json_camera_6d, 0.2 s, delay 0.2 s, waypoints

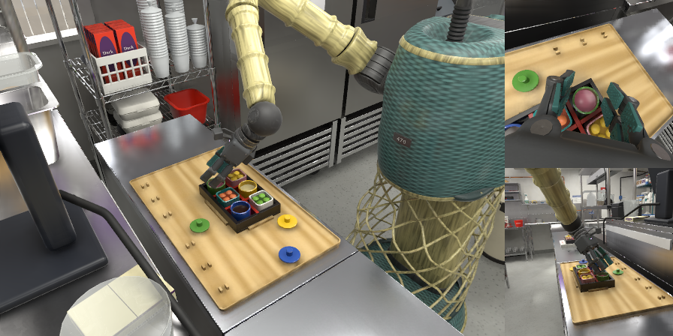R -109 12 1122, -61 58 54, 17 -57 80, 58. Base. Camera 739, -4 -82 -57
{"arm": {"position": [-0.109, 0.012, 1.122], "rotation": [-0.778, -0.577, -0.248, 0.167, -0.571, 0.803], "gripper": 0.058}, "base": [0.000, 0.000, 0.000]}

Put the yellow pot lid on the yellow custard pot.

{"arm": {"position": [-0.030, 0.035, 1.074], "rotation": [-0.792, -0.462, -0.398, -0.075, -0.573, 0.816], "gripper": 0.044}, "base": [0.000, 0.000, 0.000]}
